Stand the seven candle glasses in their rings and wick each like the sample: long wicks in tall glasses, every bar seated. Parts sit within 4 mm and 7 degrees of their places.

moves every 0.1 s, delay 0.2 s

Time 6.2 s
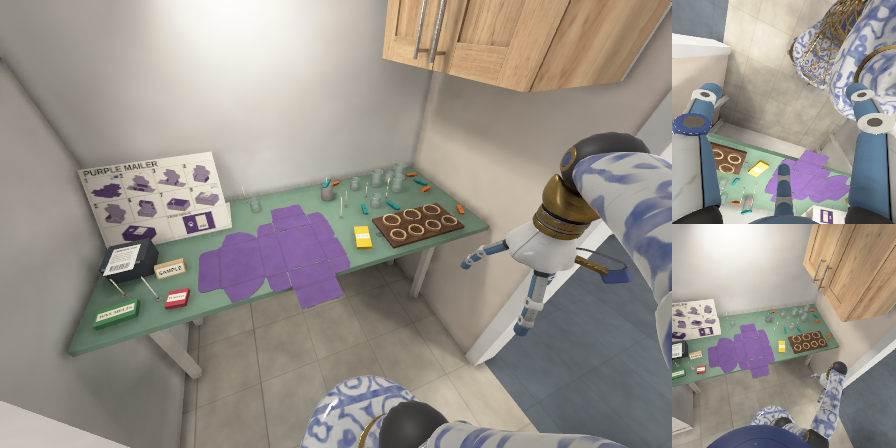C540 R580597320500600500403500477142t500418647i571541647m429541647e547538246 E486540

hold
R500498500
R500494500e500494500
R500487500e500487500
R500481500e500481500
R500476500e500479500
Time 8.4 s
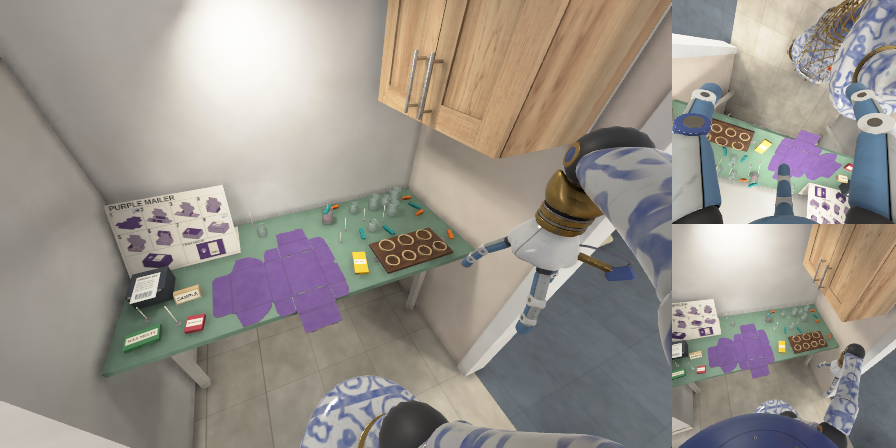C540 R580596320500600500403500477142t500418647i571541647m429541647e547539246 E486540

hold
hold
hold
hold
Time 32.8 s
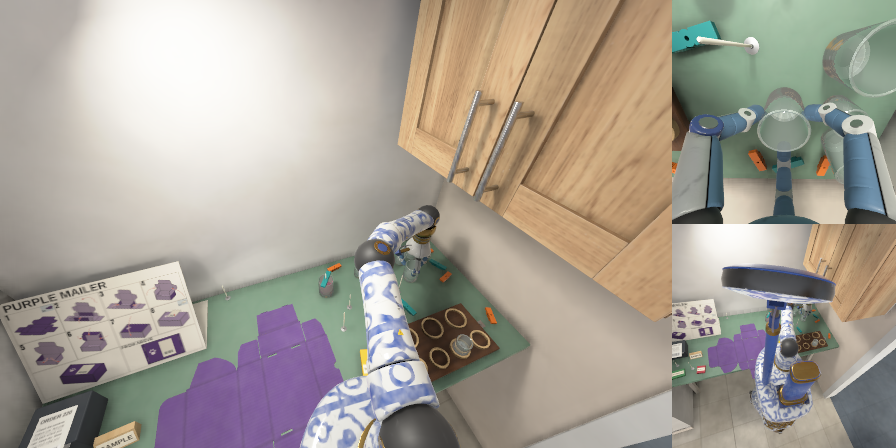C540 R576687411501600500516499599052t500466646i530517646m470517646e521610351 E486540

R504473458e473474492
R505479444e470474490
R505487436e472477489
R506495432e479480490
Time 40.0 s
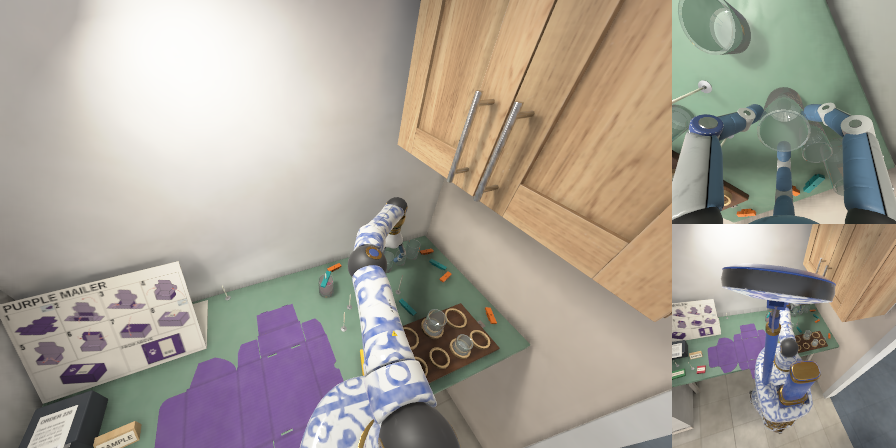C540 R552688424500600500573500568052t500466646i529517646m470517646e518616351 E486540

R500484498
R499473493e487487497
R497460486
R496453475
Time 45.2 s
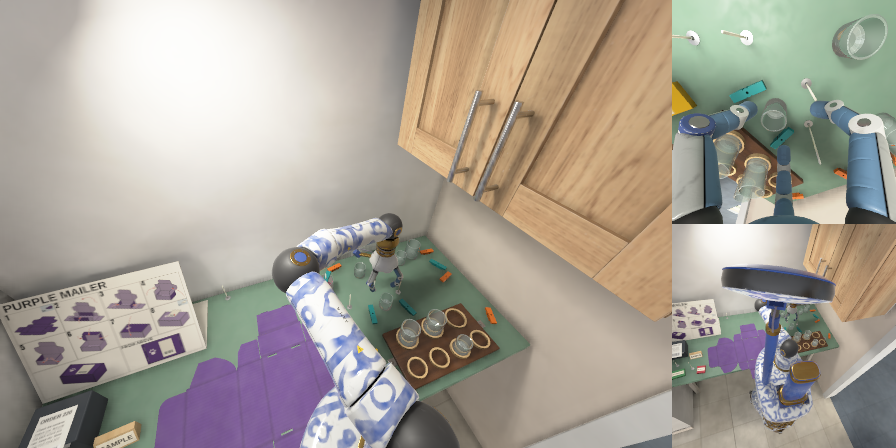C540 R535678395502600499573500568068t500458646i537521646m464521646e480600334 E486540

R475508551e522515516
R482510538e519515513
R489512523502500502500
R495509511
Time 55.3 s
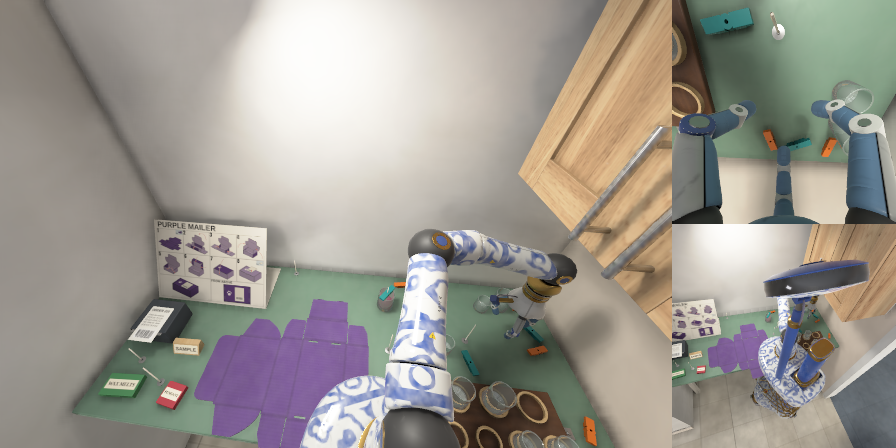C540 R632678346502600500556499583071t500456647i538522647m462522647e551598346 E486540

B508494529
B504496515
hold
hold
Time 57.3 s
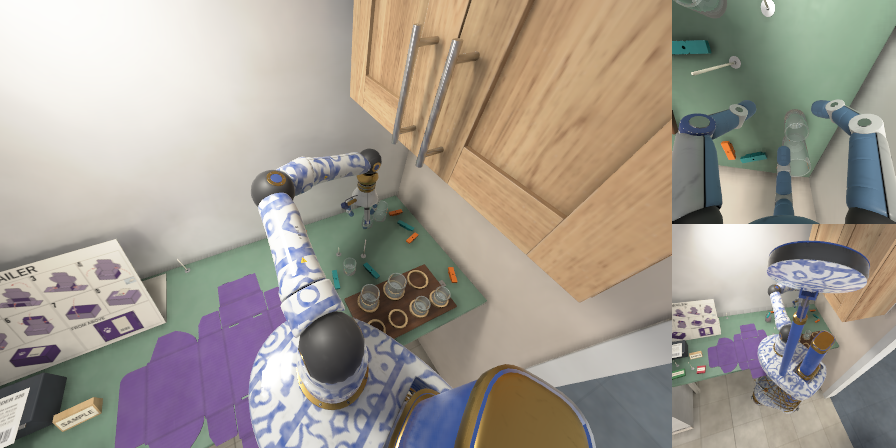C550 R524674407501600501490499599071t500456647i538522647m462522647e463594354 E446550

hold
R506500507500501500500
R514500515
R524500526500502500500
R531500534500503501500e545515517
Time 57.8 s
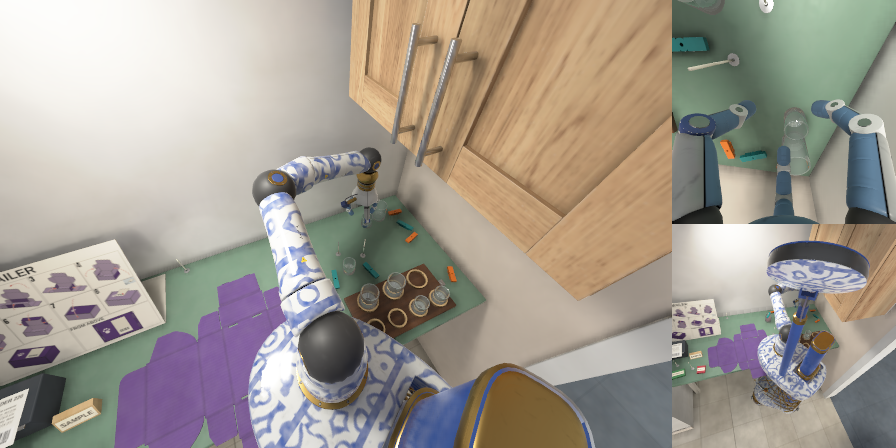C550 R528674411501600501491500600071t500456647i538522647m462522647e467595356 E446550

R535500539500504501500e555520517
R535500538500504500500
R528500530501503500500
R520501521
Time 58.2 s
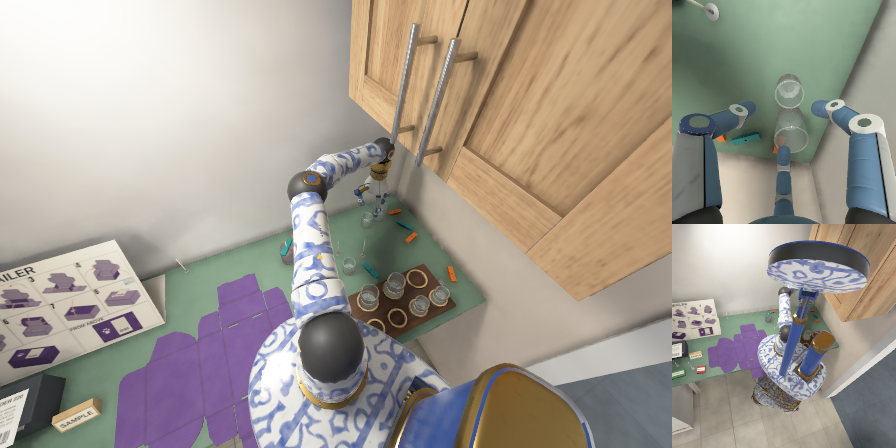C550 R540674425501600499495501600071t500456647i538522647m462522647e488602362 E446550

R510500511502501500500
R503500504501501500500
hold
hold
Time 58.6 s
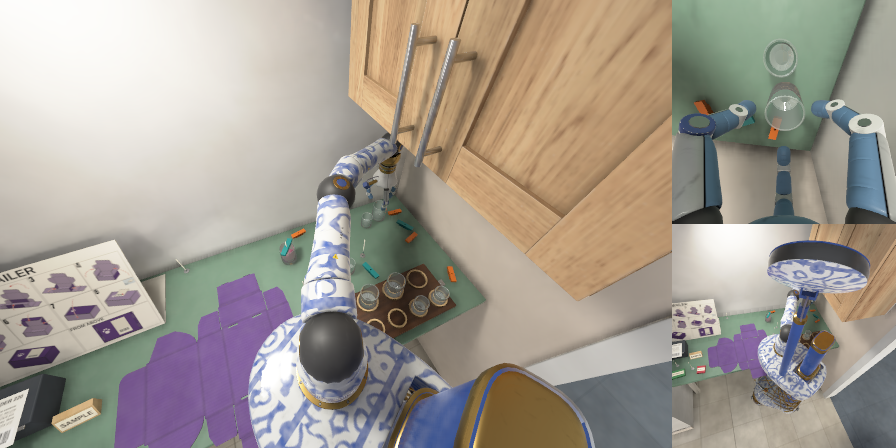C550 R545674430501600500497500600071t500456647i538522647m462522647e499605363 E446550

R501506500
R502512500
R502519501
R501521501
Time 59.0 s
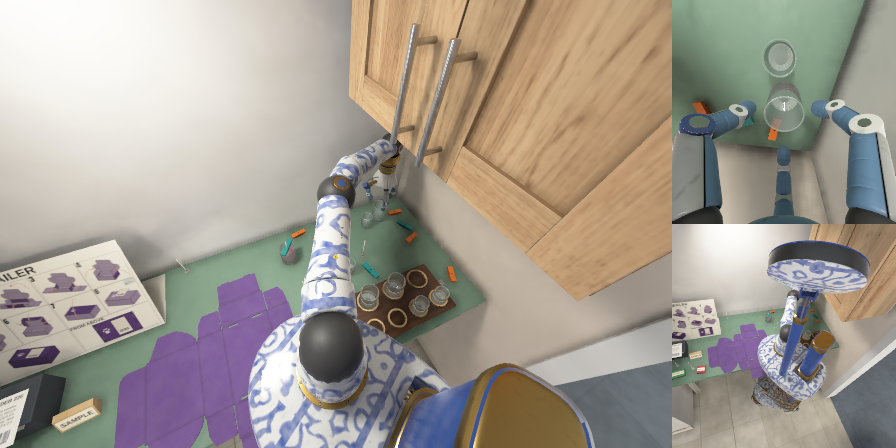C550 R546678430501600500497500600071t500456647i538522647m462522647e499606363 E446550

R500519500
R500513500
R500507500
hold
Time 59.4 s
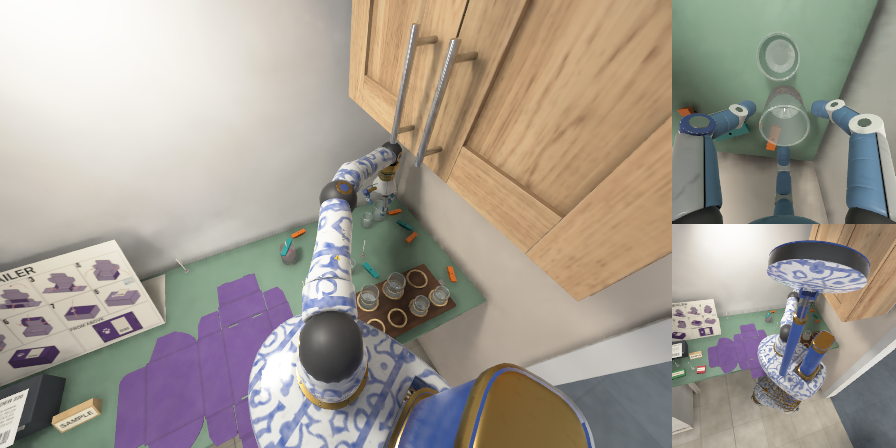C550 R546685430501600500497500600071t500456647i538522647m462522647e500610364 E446550

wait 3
Rt500503500i497499500m503499500
Rt500505500i495498500m504498500
Rt500505500i495497500m504498500
Rt500506500i495497500m504497500
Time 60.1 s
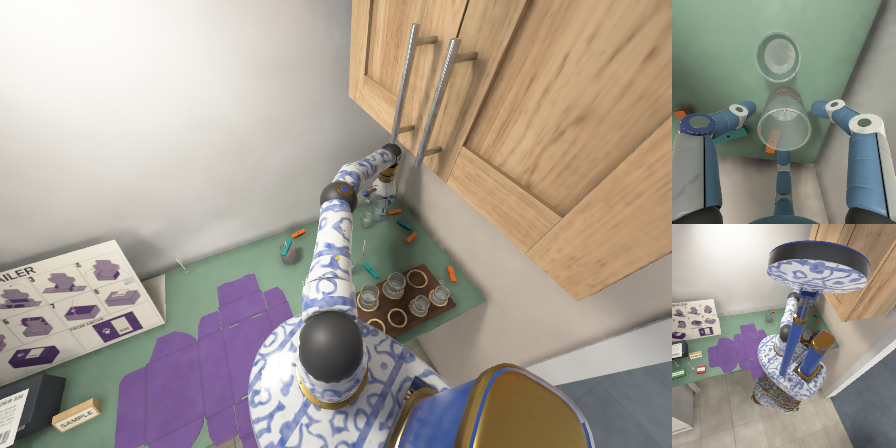C550 R546685431501600500497500600067t500458647i536521647m464521647e501611364 E446550

Rt500506500i495497500m504497500
Rt500506500i495497500m505497500
Rt500503500i499500500m505498500
Rt500500499m505498500
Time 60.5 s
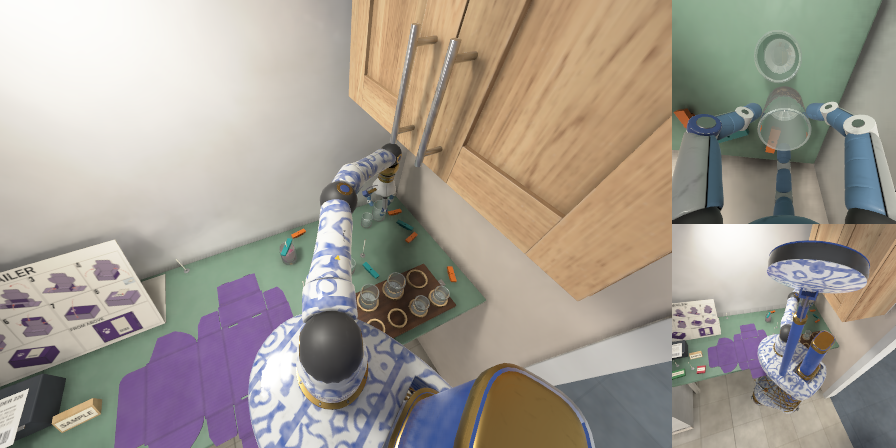C550 R546685431501600500497500600055t500465647i531518647m469518647e501611364 E446550

Rt500504499i495496499m504498499
Rt500509497i489493496m508495497
R499500499t500514496i484490494m513492495
Ri484490494m513492495
R500499500
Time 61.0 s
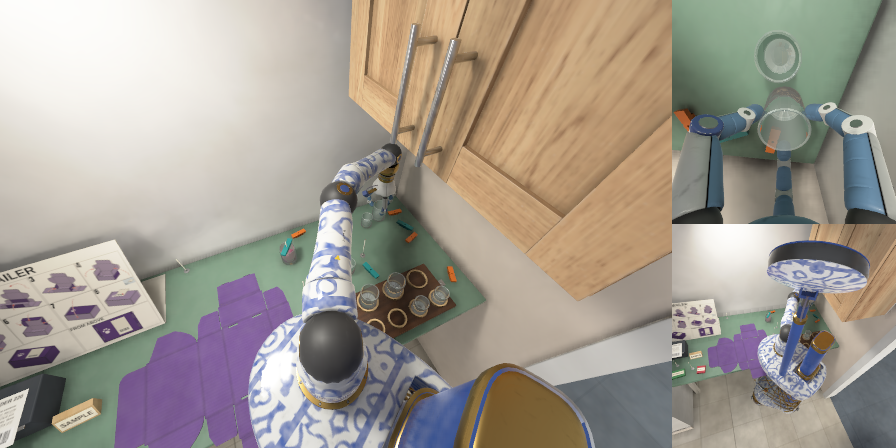C550 R546685430501600500497500600052t500466646i530518647m471517646e500610364 E446550

R500497500
R501494499
R501488497
R502482493e492490500
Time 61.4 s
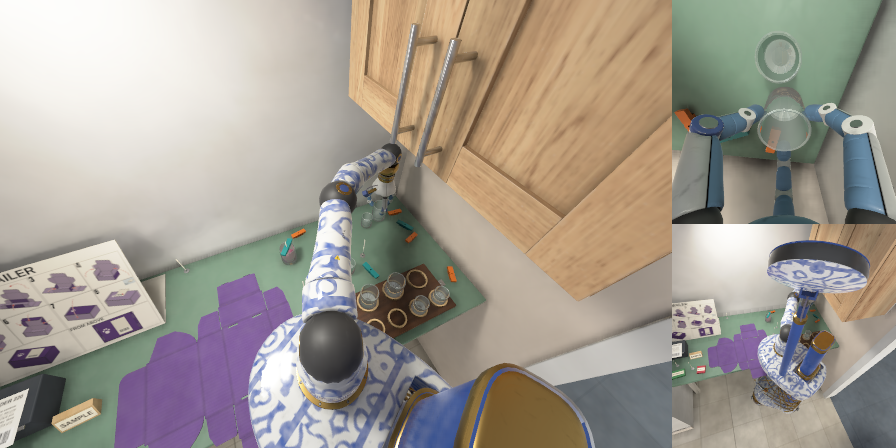C550 R546684430501600500497500600052t500466646i530518647m471516646e500610364 E446550

R506475480e481483499
R511472465
R515477451
R519484442e477475494
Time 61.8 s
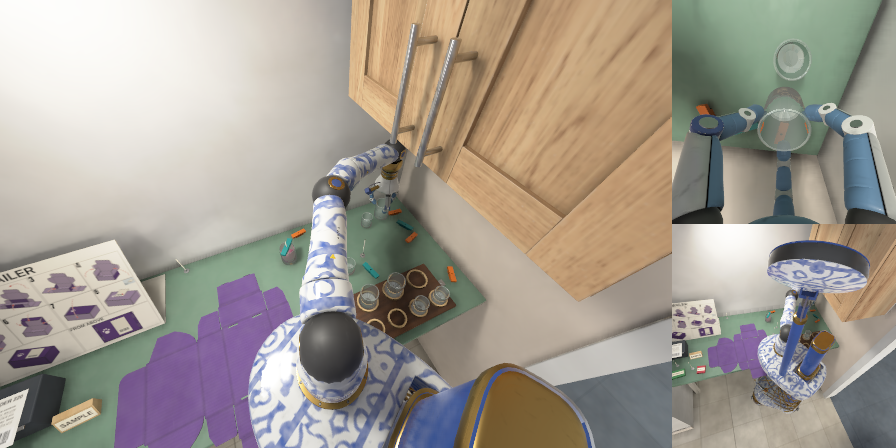C550 R549674420501600501497499600052t500466646i530518647m471516646e493603363 E446550

R520492438e482480494
R520496436499500500500e489484495
R520500435e495486496
R521501435e501488497
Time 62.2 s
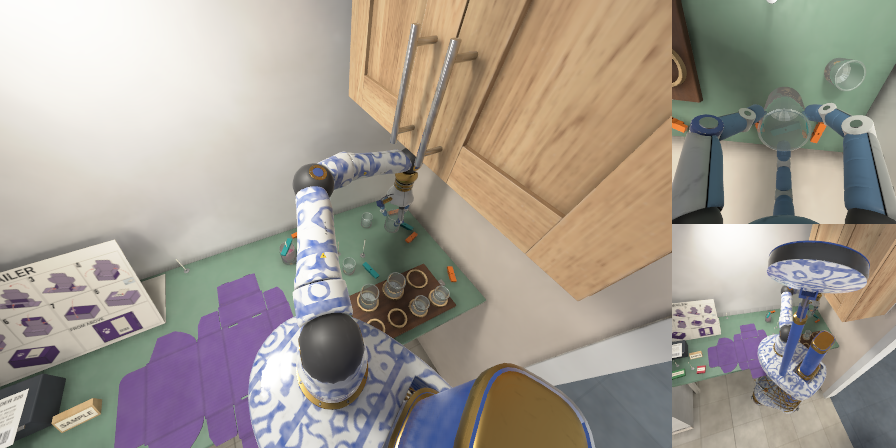C550 R556671397501600502497498600052t500466646i530518647m471516646e485593360 E446550

R521502436e506489498
R520503437e511492499
R520504439e515492499
R518505446499500500500i486489495e517496500
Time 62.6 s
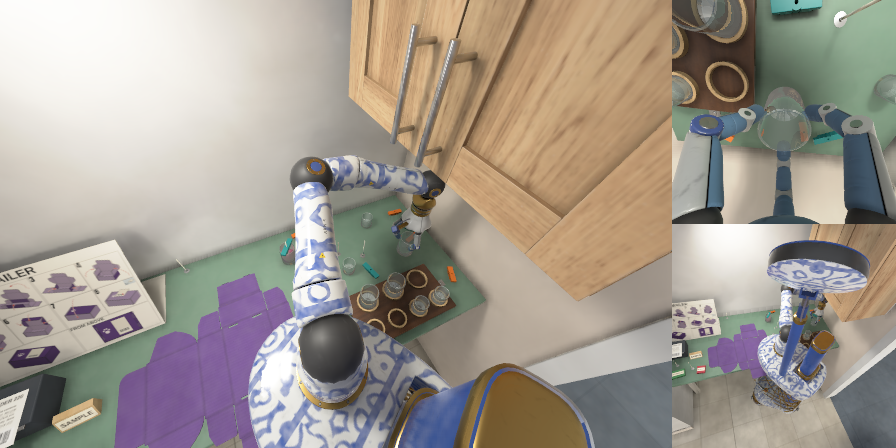C550 R564672371501600501497499600052t500466646i530518647m471516646e486588359 E446550

R513507460
R508509475
R504507488
hold
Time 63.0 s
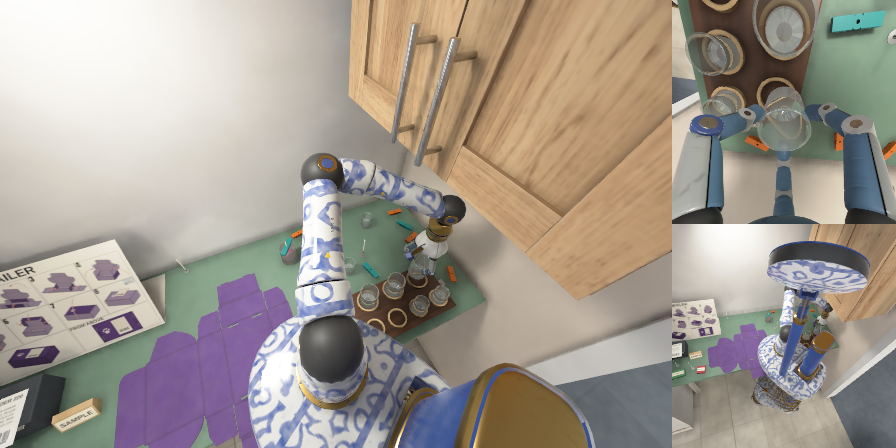C550 R570675354500600501497499600052t500466646i530518647m471516646e492587359 E446550

hold
hold
R500503500
R500507500499500499500
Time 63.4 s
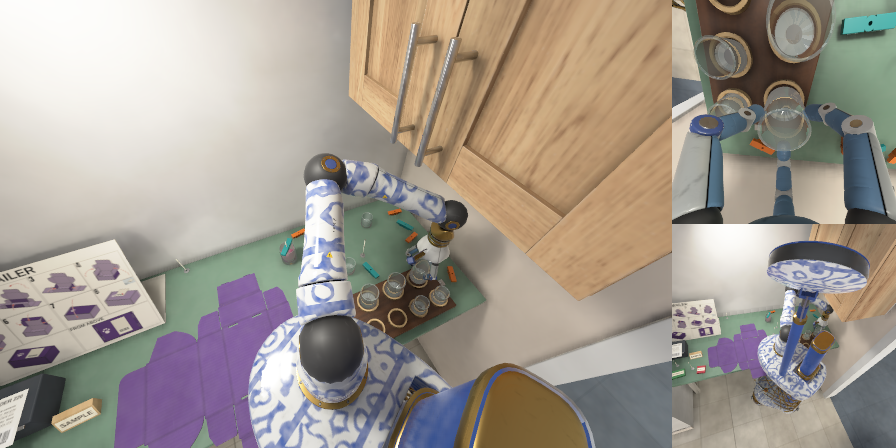C550 R570676353501600500497500600052t500466646i530517647m471516646e493587359 E446550

R500509500
R500509500
R501509500
R500507500
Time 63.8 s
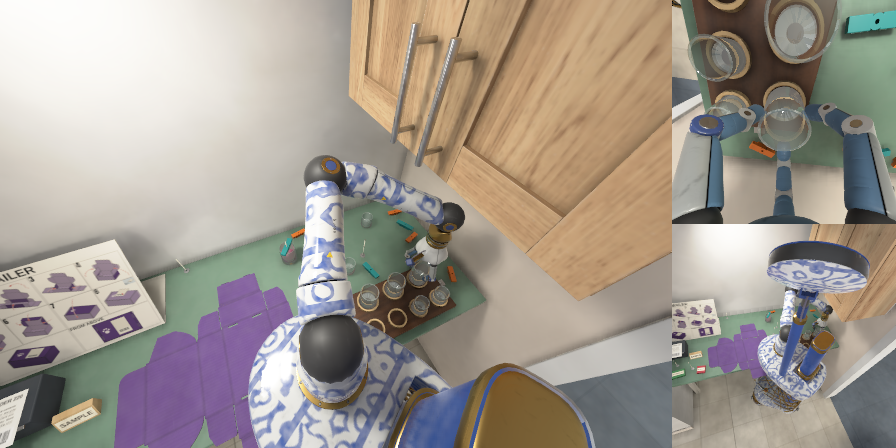C550 R570679353501600499497501600052t500466646i530517647m471516646e493589360 E446550

R500504500
hold
hold
hold
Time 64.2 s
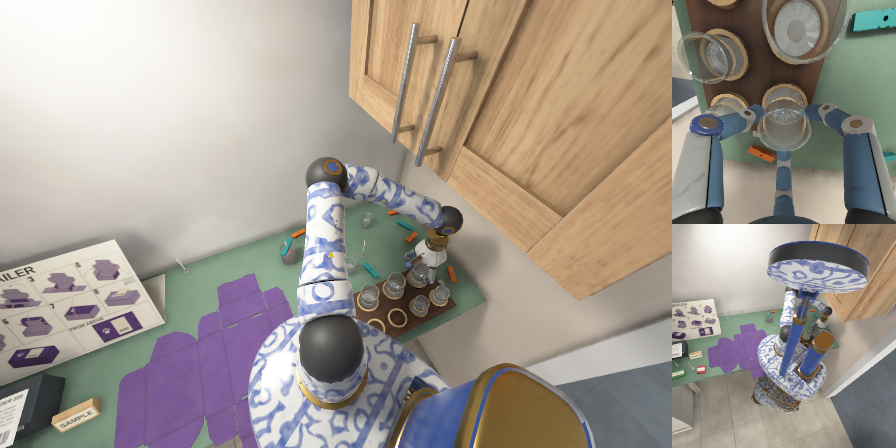C550 R570681353501600499497501600052t500466646i530517647m471516646e494590360 E446550

R499499500t500506499i493494498m507496498
Rt500501500i499500500m501500500
R500498500t500499500i501500500m499500500
Rt500499500i501501500m499501500
Rt500498500i502501500m498501500
R500498500t500498500i502501500m498501500
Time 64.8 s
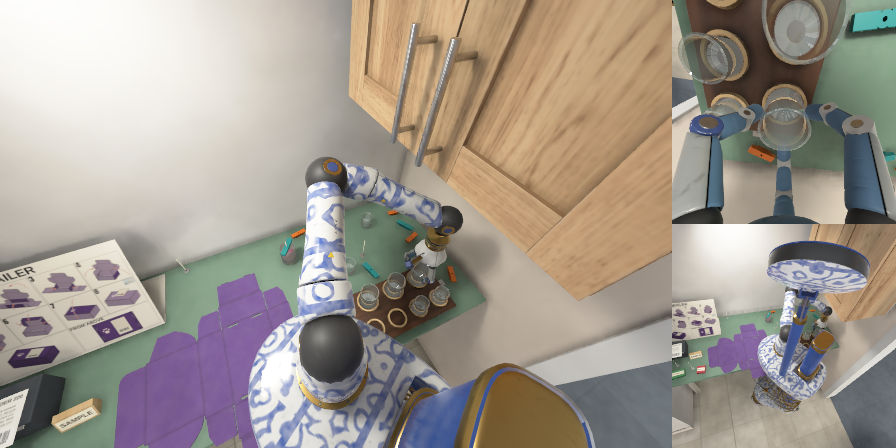C550 R570681353501600499497501600055t500464647i531519647m470517647e494590360 E446550

R500490500t500494500i505503500m494503500e499497499
R499482501i504502500m495503500e495494498
R495479506e491492497
R491481515500501500500e487491496
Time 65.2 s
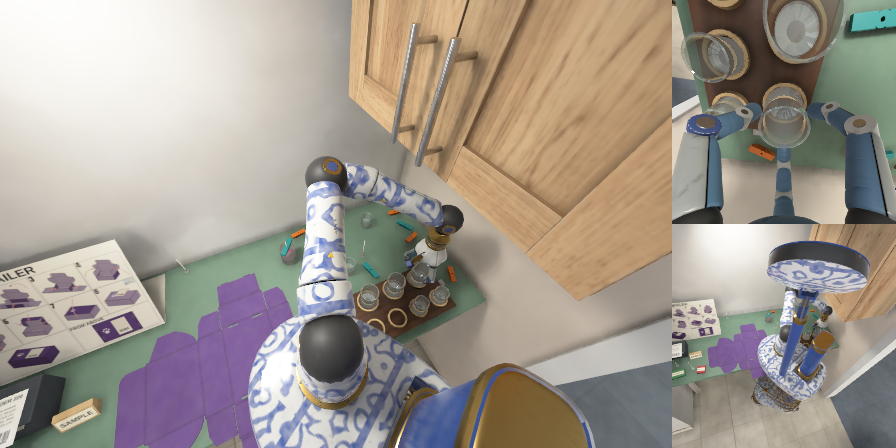C550 R570678353501600499497501600064t500460647i535520647m466519647e492588360 E446550

R483489531500502500500e481497497
R475498544500503500500e477506499
R468504553500503501500e474512500
R466507557501503501500e476512499
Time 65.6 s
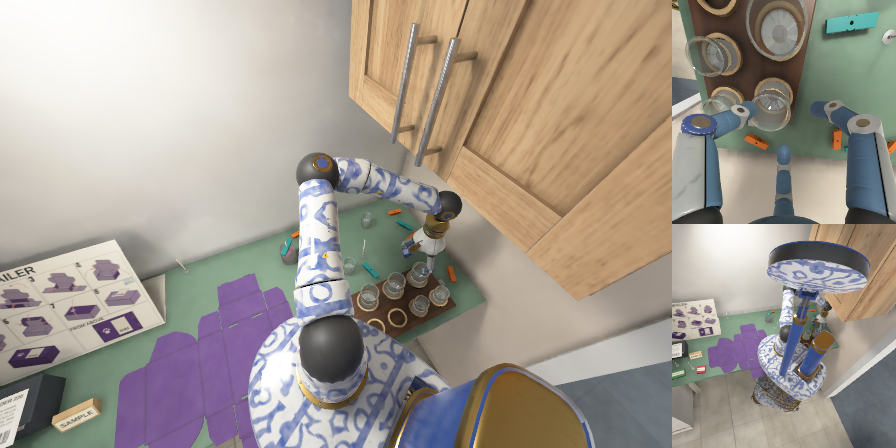C550 R565672362502600500499500600068t500458647i536521647m464521647e485587359 E446550

R466508559501503500500e480512499
R465508559501503500500e484514500
R464508560501503501500e489515501
R465508559501504501500e496516503
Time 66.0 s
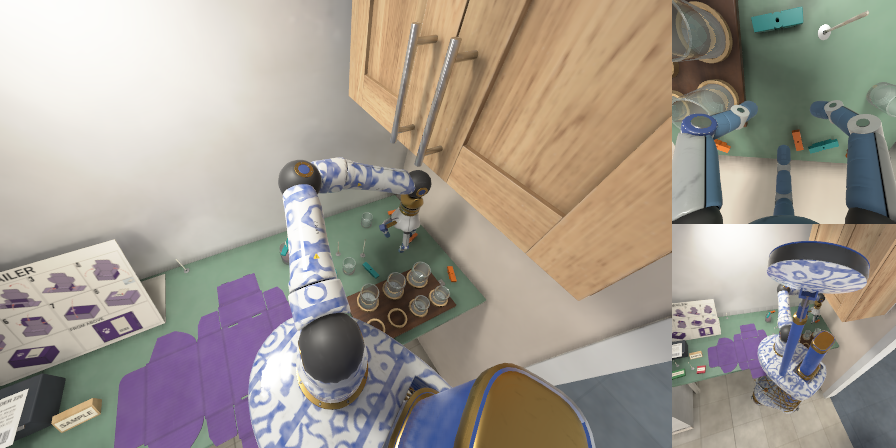C550 R550675389501600499504501600068t500458647i536521647m464521647e476593359 E446550

R468508556e500515503
R471508551501503500500e504516504
R477506540
R484504527
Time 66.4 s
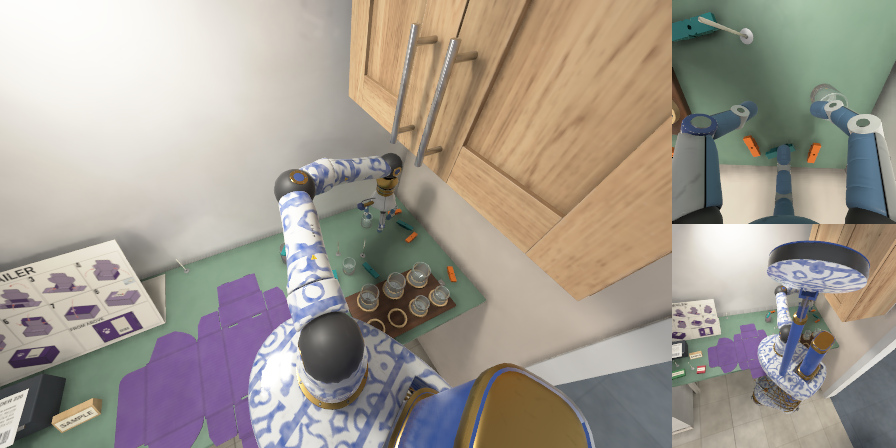C550 R538678410501600499508501600068t500458647i536521647m464521647e476600360 E446550

R493502514501501501500
R498501505
R500500501501500500500
hold
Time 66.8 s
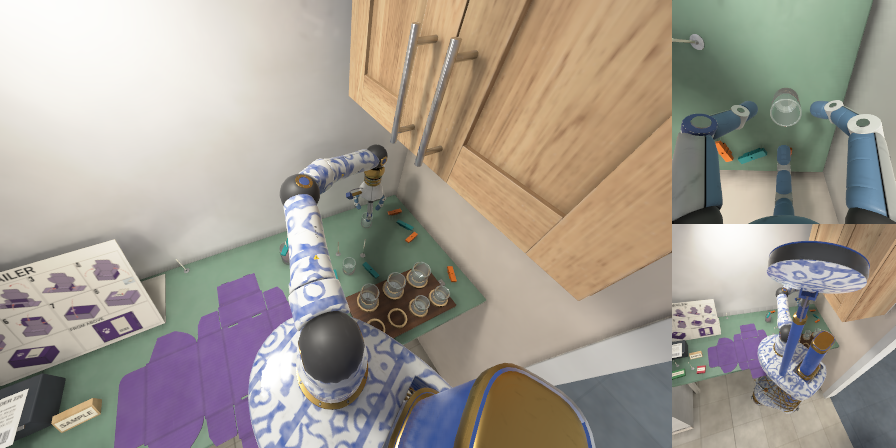C550 R532680420500600499511501599068t500458647i536521647m464521647e478602361 E446550

hold
R501506500t500503500i497498500m502499500
R501513500t500503499i496498499m503498499
R501519500t500507498i492495498m508495498
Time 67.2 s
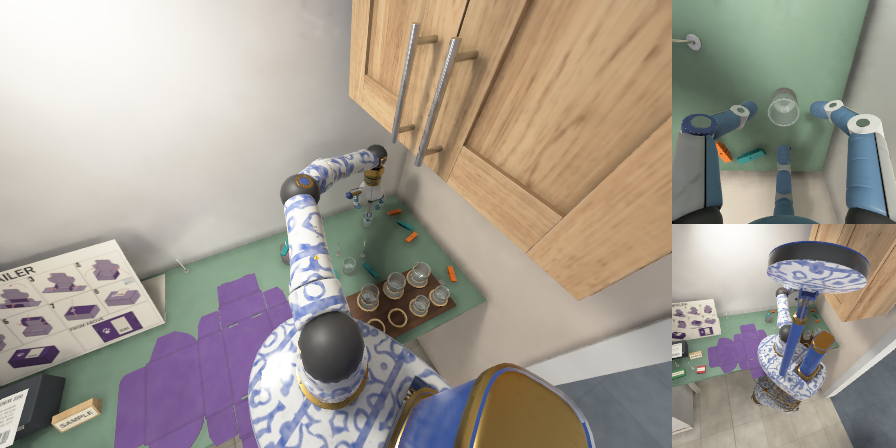C550 R532680420501600500511500599068t500458647i536521647m464521647e477603361 E446550

R500521500t500501500i499499500m501500500
R500519500t500504499i495497499m505498499
R500514500t500499501i502501501m498501501e500510501
hold
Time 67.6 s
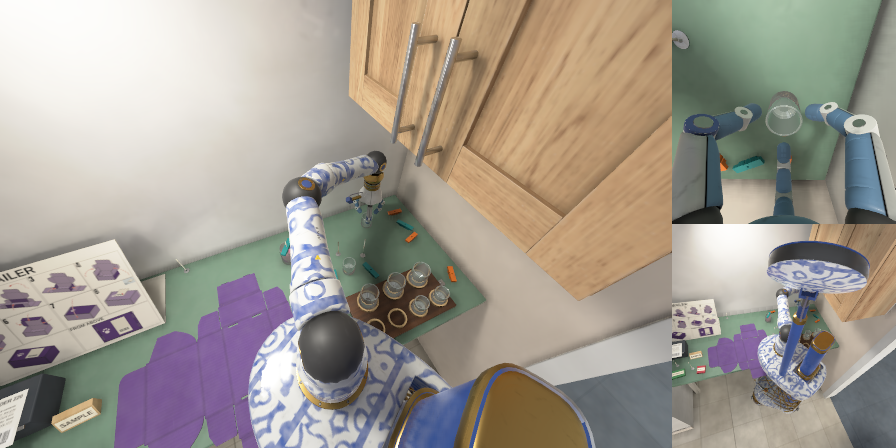C550 R532688420501600500511500599057t500462646i531518646m468518646e478607361 E446550

R500502499
hold
R500500500
Rt500503500i497499500m502499500
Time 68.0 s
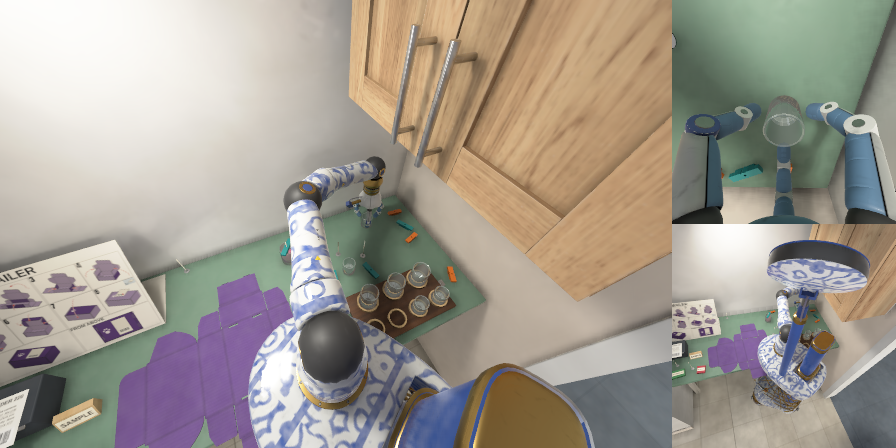C550 R532691420501600500510500599059t500462647i532519647m467519646e478609362 E446550

Rt500505500i495498500m504498500
Rt500505500i495497500
Rt500505500i496497500m504498500
Rt500505500i496497500m504498500
Rt500505500i496497500m504498500
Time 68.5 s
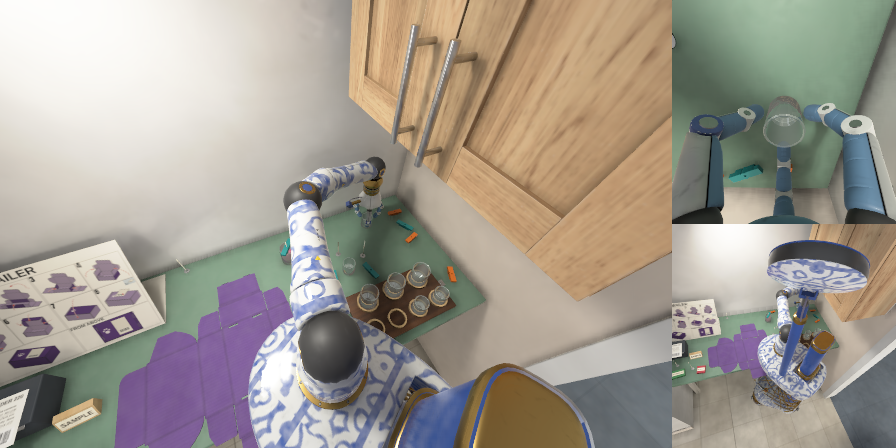C550 R532691420501600500511500599049t500468647i527516647m471517646e478609362 E446550

Rt500505500i495497500m504498500
Rt500499500i500500499m504498500
Rt500503499i495497498m503498499
Rt500508497i490494496m508495497
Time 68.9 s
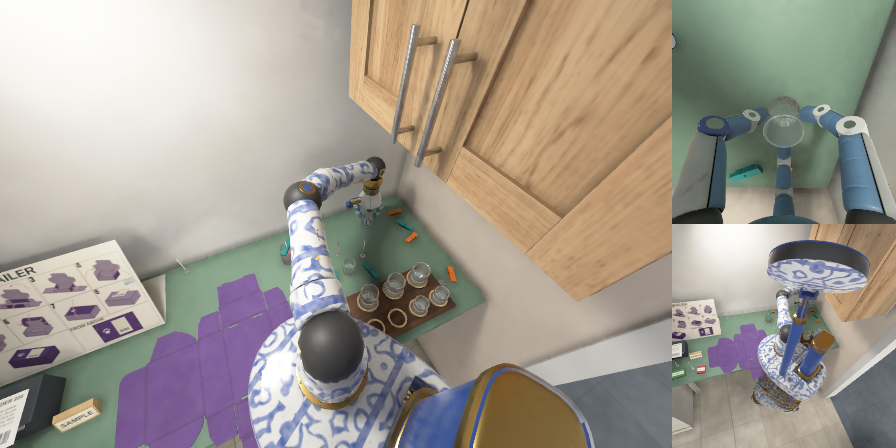C550 R532691420501600500511500599043t500470647i526515647m474515647e478609362 E446550

Rt500513496i485491494m513493495
Rt500512496m513493495
R500499500
R500497500
R501494499m513492494
R502489498500501500500
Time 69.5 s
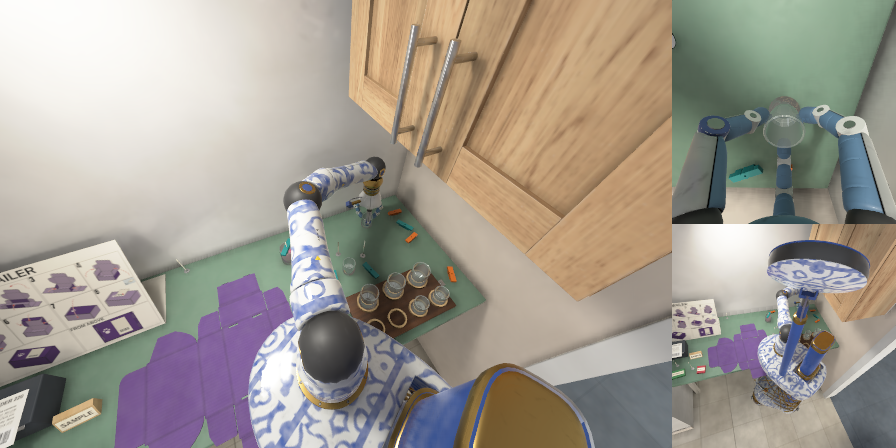C550 R532691420501600500511500599040t500472646i524514646m475515646e478608361 E446550

R505483495500502500500
R513474487500504500500
R522467478500506500500e500479497
R531465469500509500500e503478497
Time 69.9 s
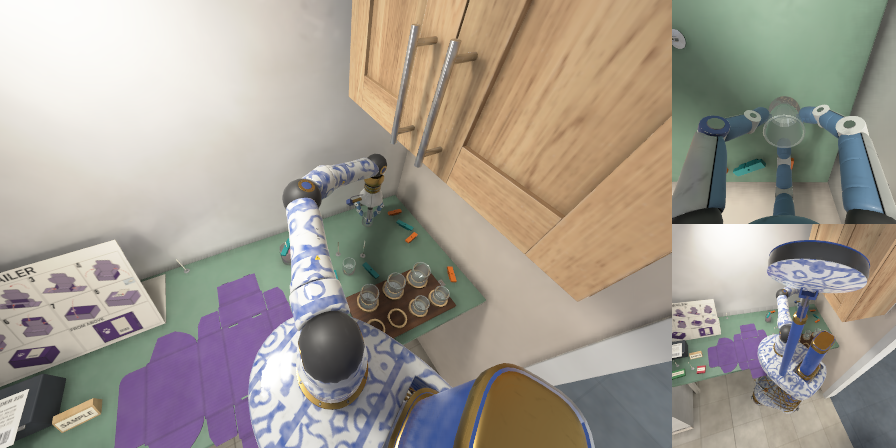C550 R535684417501600500513499599040t500472646i524514646m475514646e478604361 E446550

R537466463500511500500e508479498
R540469460499512500500e513481499
R542471459499512500500e516483499
R539474462499511500500e518484499
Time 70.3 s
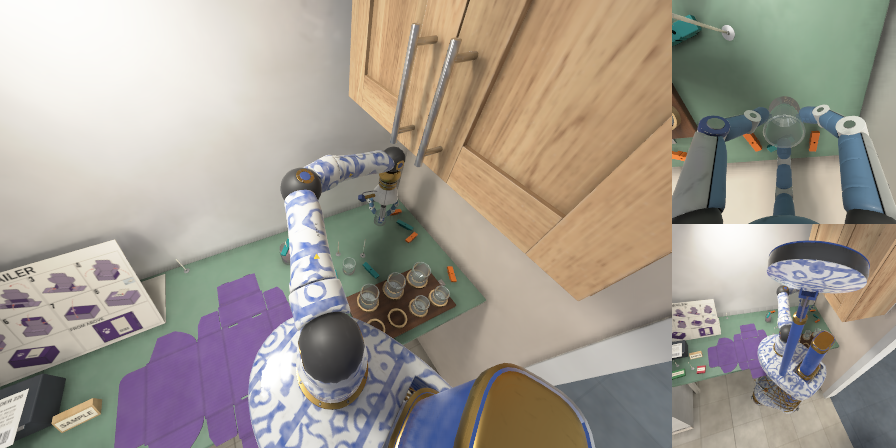C550 R549670403500600501528499596040t500472646i524514646m475514646e480594360 E446550

R536477464499510500500e519487499
R528483472499508500500
R518489482499506500500
R509494491
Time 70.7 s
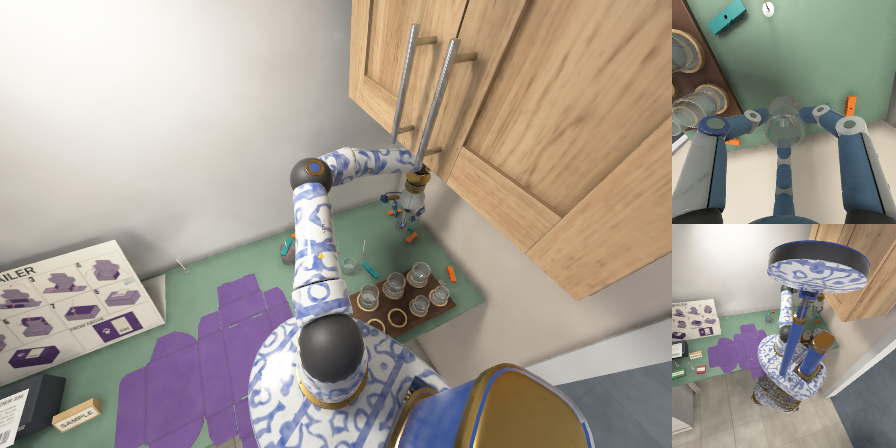C550 R562661389500600501540499592040t500472646i524514646m475514646e488588359 E446550

R503497497
hold
hold
hold
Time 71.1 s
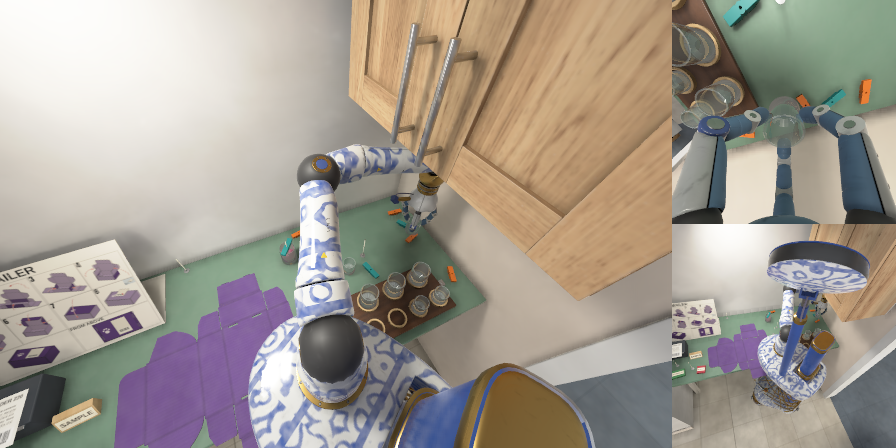C550 R566659386500600500544500590040t500472646i524514646m475514646e489587359 E446550

B500505500
R500500500 B500515500
B500526500
B500535500
B499543500
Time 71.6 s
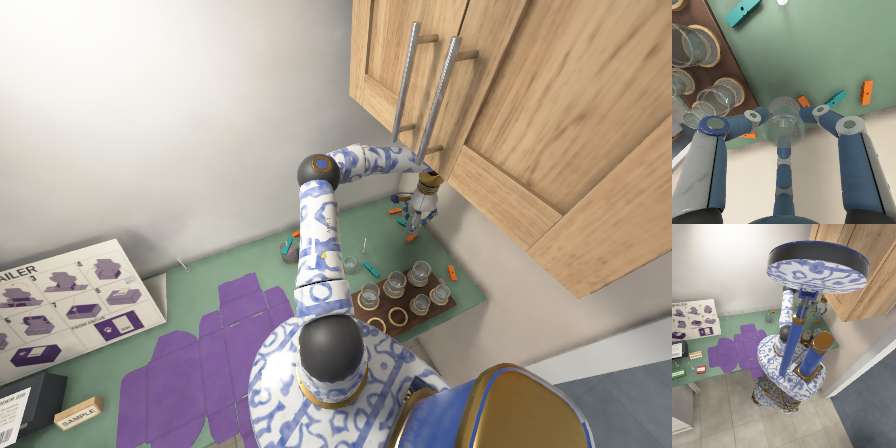C550 R566659386500600500544500590040t500472646i524514646m475514646e489587359 E446550

B499550500
B500555500
B500557500
B500556499
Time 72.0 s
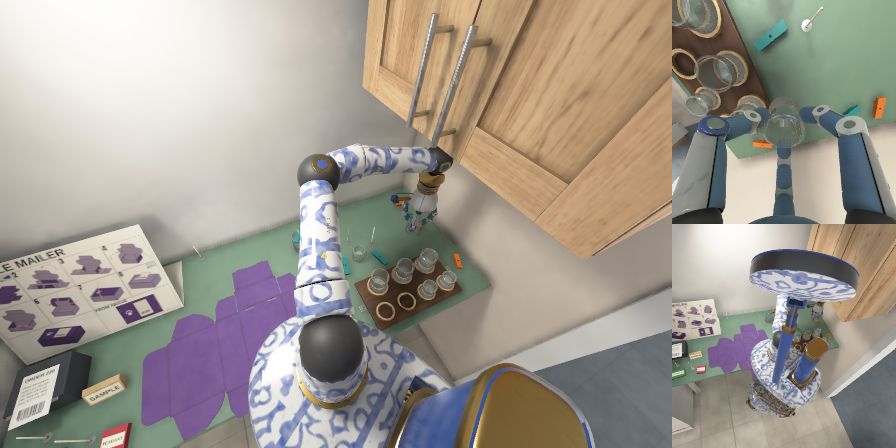C550 R566659386500600500544500590040t500472646i524514646m475514646e487587357 E446550

B499555499
B499552500
B499546500
B500537500
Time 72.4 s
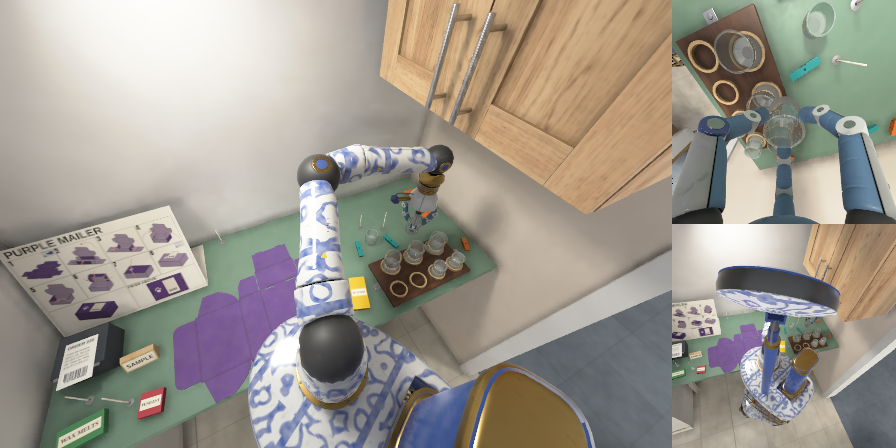C550 R566659386500600500544500590040t500472646i524514646m475514646e488587357 E446550

B500528500
B500518500
hold
hold
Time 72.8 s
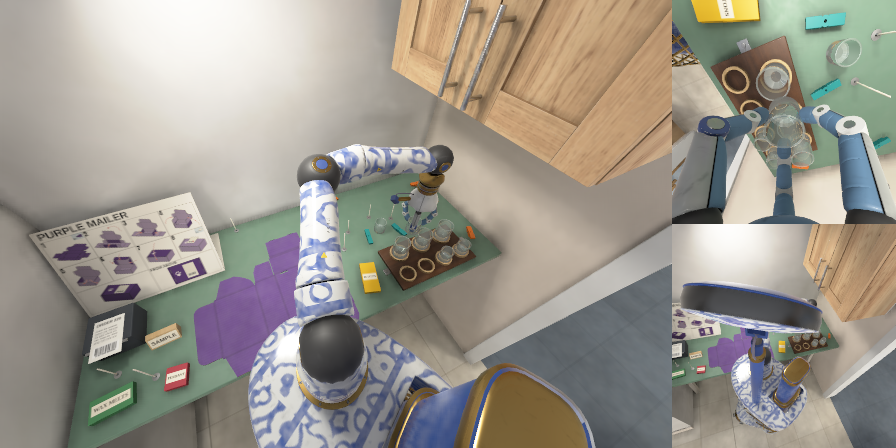C550 R566659386500600500544500590040t500472646i524514646m475514646e490587360 E446550

hold
R506504494500502500500 B500501500
R514509485500504500500
R525518477500507500500
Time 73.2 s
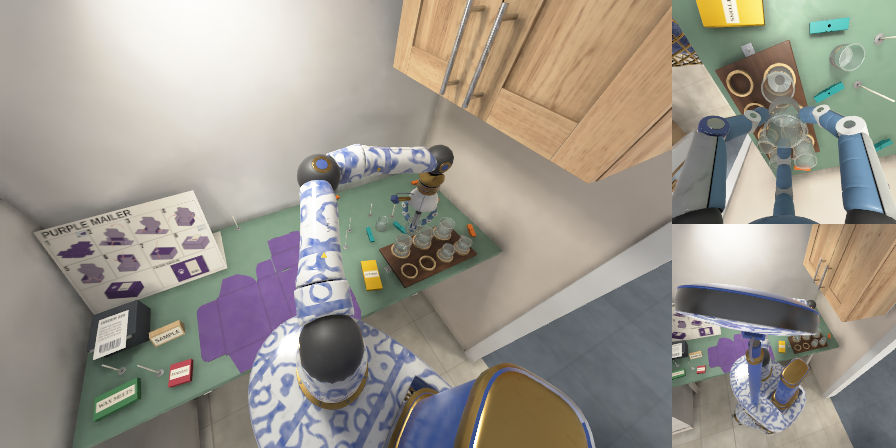C550 R567659385500600500544500590040t500472646i524514646m475514646e490588359 E446550

R532527471500509500500e524514505
R533535469500509500500e527521506
R529538473500508499500
R518535483500505499500
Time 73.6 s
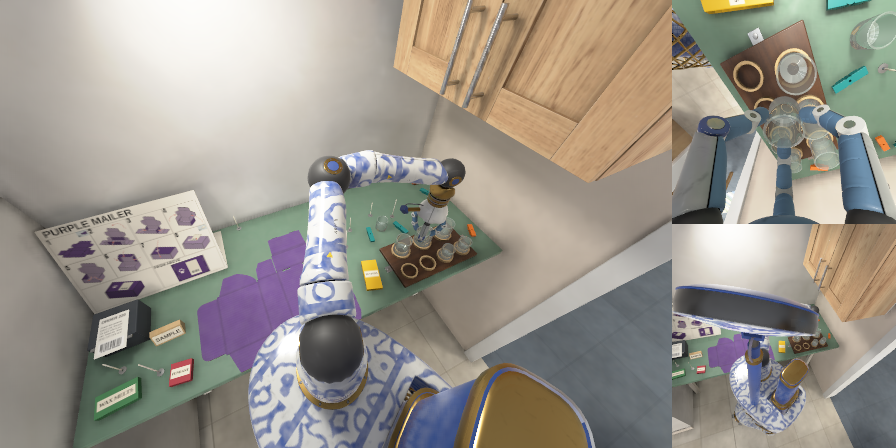C550 R578670374500600500554500584040t500472646i524514646m475514646e499593361 E446550

R509527492500503500500
R502514497
R500504499
hold
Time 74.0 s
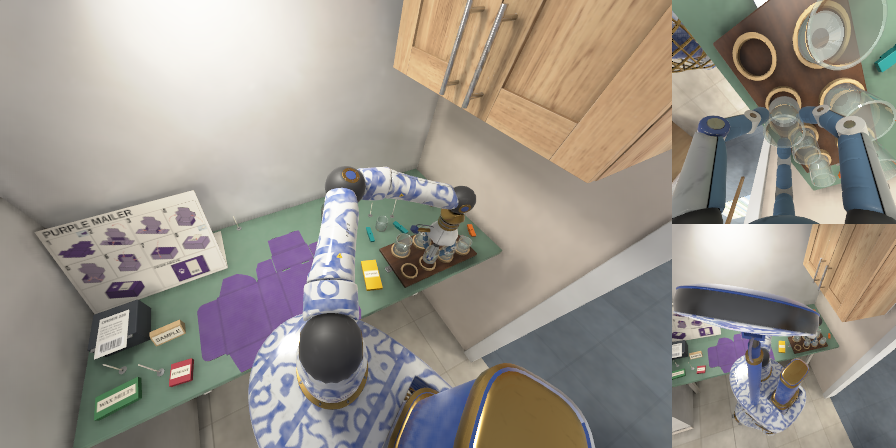C550 R584682369500600500559501581040t500472646i524514646m475514646e505598362 E446550

hold
hold
hold
R500504500500500499500
R501508500m512492495
